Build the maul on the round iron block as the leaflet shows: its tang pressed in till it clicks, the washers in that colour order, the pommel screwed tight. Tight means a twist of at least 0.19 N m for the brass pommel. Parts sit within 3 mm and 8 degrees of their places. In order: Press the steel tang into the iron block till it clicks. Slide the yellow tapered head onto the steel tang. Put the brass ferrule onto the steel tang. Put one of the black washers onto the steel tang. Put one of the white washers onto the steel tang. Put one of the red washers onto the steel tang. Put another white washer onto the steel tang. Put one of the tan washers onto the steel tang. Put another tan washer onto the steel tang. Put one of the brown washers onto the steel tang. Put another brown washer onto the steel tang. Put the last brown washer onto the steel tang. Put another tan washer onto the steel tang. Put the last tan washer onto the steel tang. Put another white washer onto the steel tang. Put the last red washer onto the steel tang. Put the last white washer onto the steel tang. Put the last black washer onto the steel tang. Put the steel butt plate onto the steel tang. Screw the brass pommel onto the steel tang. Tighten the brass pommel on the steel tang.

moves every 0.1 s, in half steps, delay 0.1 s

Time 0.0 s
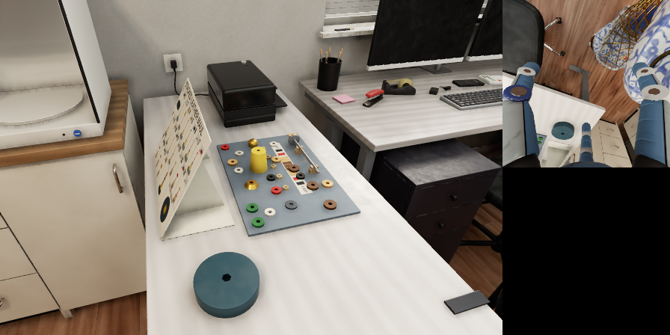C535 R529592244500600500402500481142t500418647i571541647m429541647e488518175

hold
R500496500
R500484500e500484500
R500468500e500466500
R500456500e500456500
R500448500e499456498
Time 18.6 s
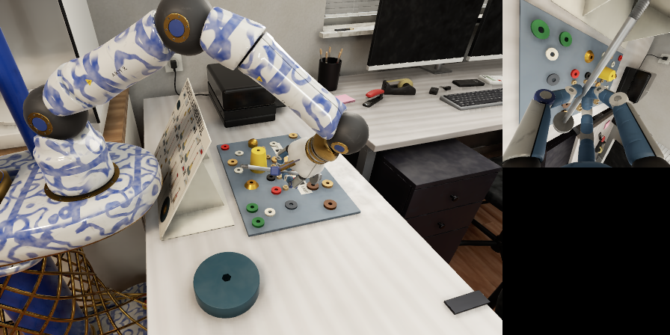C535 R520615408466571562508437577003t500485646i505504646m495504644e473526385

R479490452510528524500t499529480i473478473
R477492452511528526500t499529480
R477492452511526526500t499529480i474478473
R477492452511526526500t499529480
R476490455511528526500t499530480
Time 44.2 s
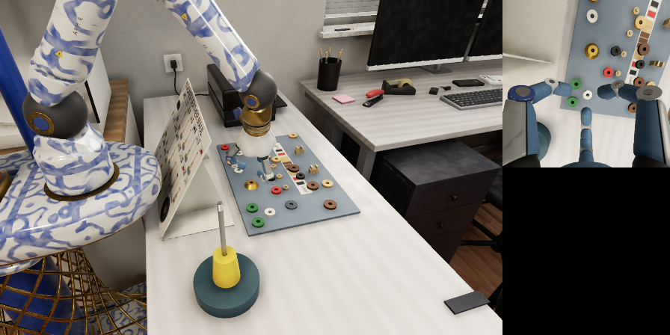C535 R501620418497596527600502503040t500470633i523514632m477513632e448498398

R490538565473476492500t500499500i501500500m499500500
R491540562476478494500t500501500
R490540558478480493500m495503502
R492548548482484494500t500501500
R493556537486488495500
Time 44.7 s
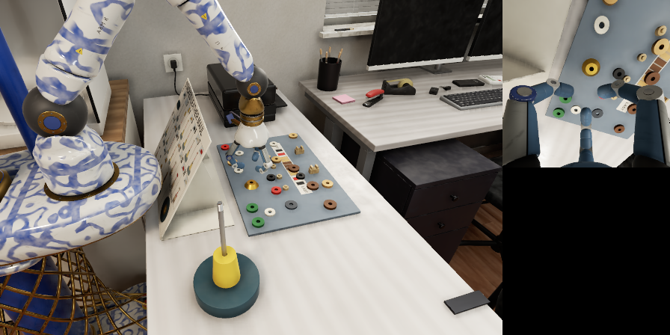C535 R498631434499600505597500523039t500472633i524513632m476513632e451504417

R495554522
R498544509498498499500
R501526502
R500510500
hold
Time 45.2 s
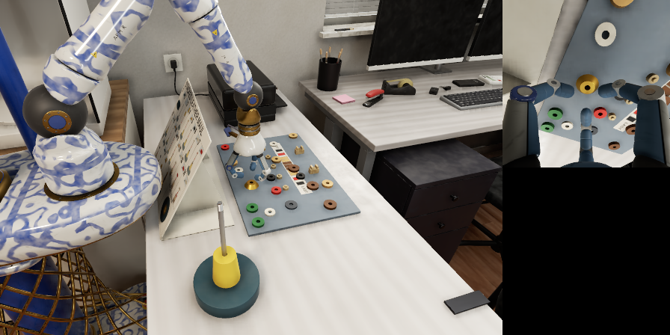C535 R497642438500600500596500527040t500472632i524514632m476514632e455510423

hold
R500518500
R502536499
R502538499
R500530500500500500500
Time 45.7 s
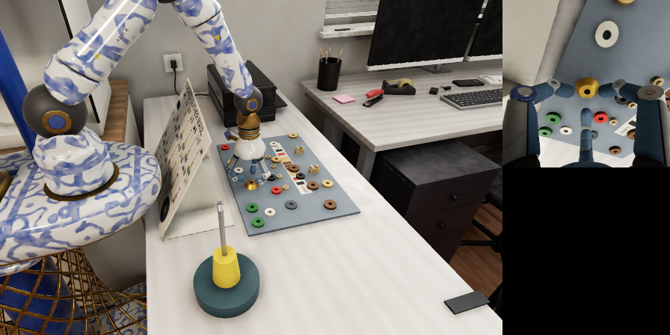C535 R497647438500600500596500527040t500472632i524514632m476514632e458513424

R493520498
R486514495
R473506492
R462502489
R460500490
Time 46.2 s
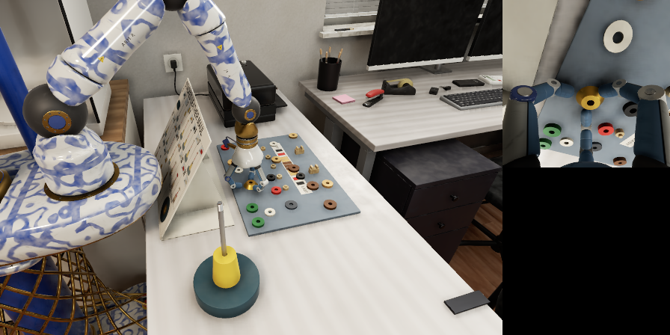C535 R494651437500600500596500527041t500472632i525514633m475514633e459514424

R466502490m501499500
R471502493i499500500
R476502494m502499500
R483504496502500493500i498499500
R491504498505500486500
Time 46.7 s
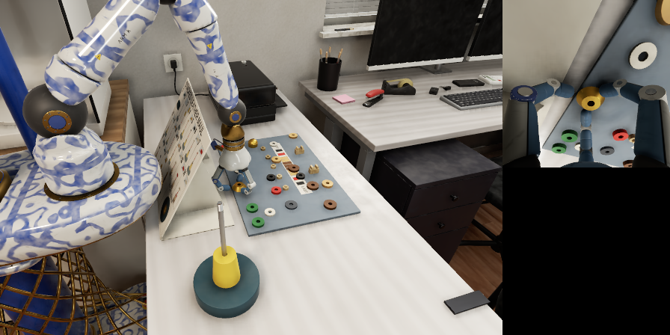C535 R486651435501600500596499527042t500472632i525515633m475514633e457512424

R496504499503500489500m502499500
Ri498499500m502499500
hold
Ri498499500
Rt500503500i499499500m501499500
Rt500505500
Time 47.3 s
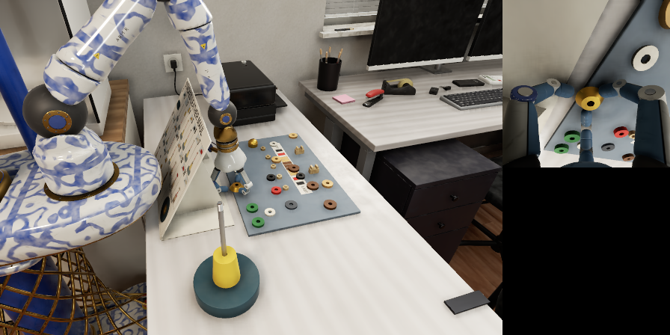C535 R485651434508600502596492527041t500472632i525514633m475514633e456511424

Ri500499500m501500500
Rt500503500i500499500m501500500
Rt500502500i500499500m500499500
Rt500502500i499500500m500499500
Rt500502500i500500501m500499500
Rt500502500i500500501m500500501
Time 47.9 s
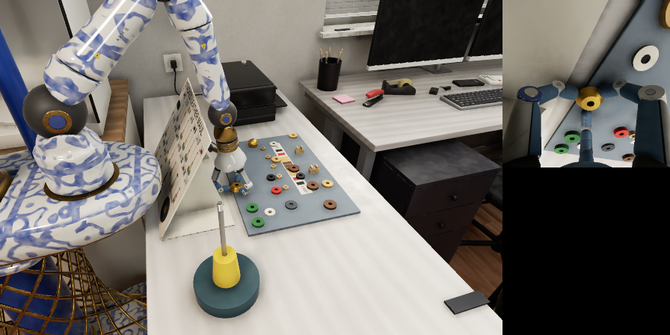C535 R485651434508600502596492527036t500479632i525514632m475514632e456511424

Rt500502500i500500501m500500501
Rt500502500i500499500m500500501
Rt500502500
Rt500498499i498499499m502499499
Rt500500498i495497498m505497498
hold
R500502500501500502500i495497498m505497498
R500502500498500509500
R502502499494500518500
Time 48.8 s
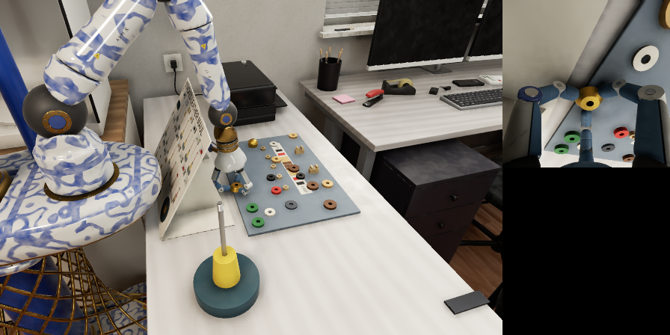C535 R485651434507600502596493527035t500480631i524514632m475514632e456511424

R504502499493500522500
R504502499492500525500i496499499m504499499
R504502499492500525500t500503498
R502502499494500524500
R502504499494500524500
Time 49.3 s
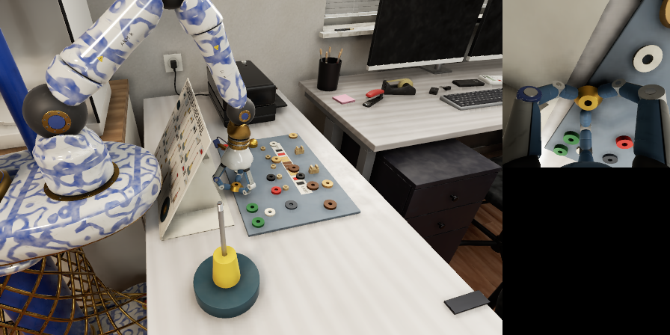C535 R485651434487599496595513527035t500478633i524513631m476513631e459514424

R504504499492500525500e520532511
R504504499492500525500
R504502499493500522500
R504494499495500514500
R502486499
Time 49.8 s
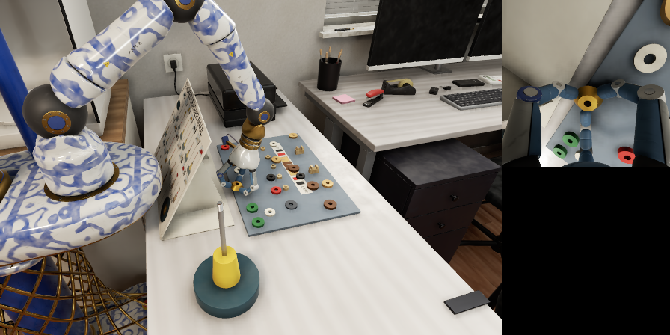C535 R486650434468594491591533525034t500479632i523512631m477513631e464521425

R499482498501500496500
R498480499503500489500t500503498i498498500m502498500
R498476499507500480500
R496474501509500473500
R496472499508500469500
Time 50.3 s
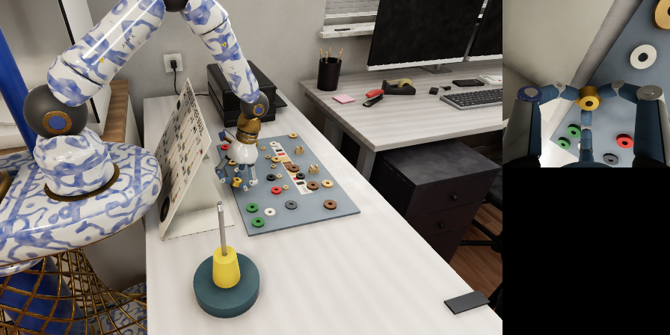C535 R486645434478597494594523526033t500480631i523513632m477513632e460515424

R496472499508500469500
R498476499506500476500
R498484501504500484500
R500492500502500491500
R498496501501500498500
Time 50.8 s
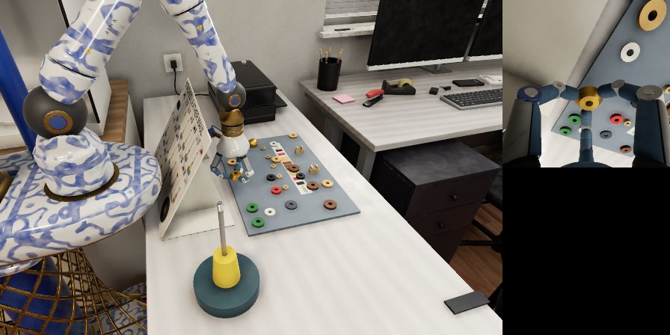C535 R486640434500600500596500527033t500480631i523513632m477513632e449504421

hold
R500500500
hold
hold
R503478495
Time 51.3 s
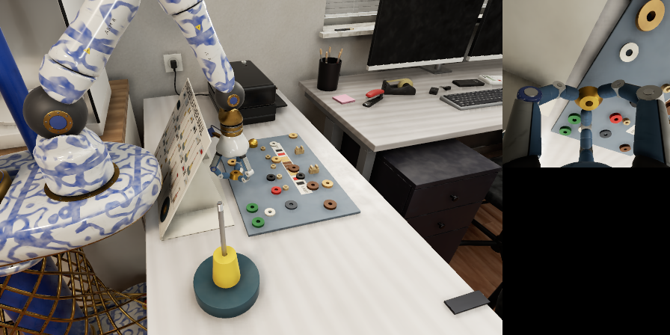C535 R486640434500600500596500527033t500480631i523513632m477513632e449504421

R508454490500498500500
R518432475500490500500
R531422459500480500500
R538416449500474500500
R541414442498472501500
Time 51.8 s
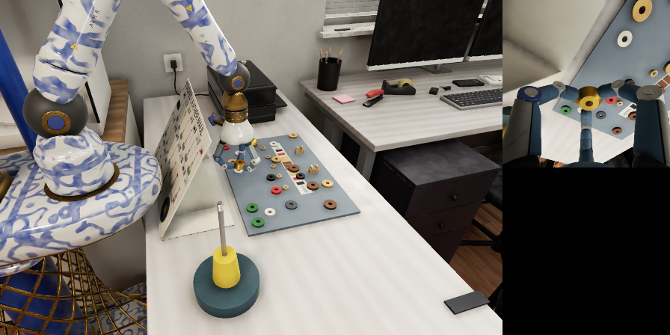C535 R491623427500600501592500539033t500480631i523513632m477513632e442496411

R537412437498472501500
R532412434498470501500i498497499m501497499
R525414429498470501500
R520418425498468501500
R509422417498464501500
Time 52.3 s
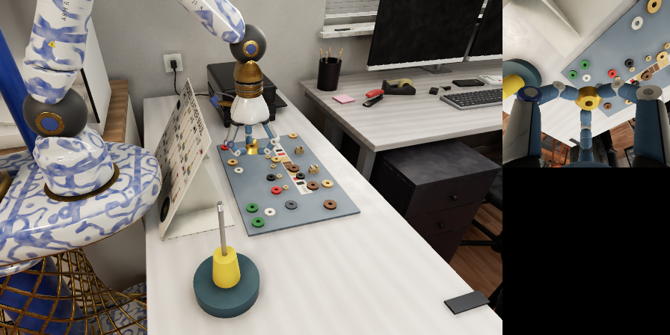C535 R499602411500600500580500560033t500479631i523513632m476513632e434491402

R498428414498462501500
R485436411498462501500
R474446408498462501500
R461456407499462502500
R451466407499464502500
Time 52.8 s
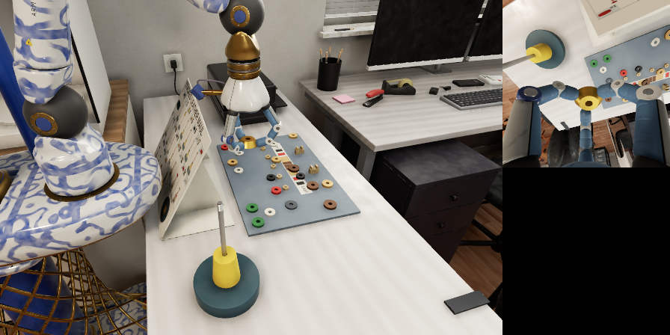C535 R496585388500600501555499584033t500479631i523513632m476513632e423486394

R452476403498468501500
R461484398498474501500
R475490395499484502500
R488494400
R498500420
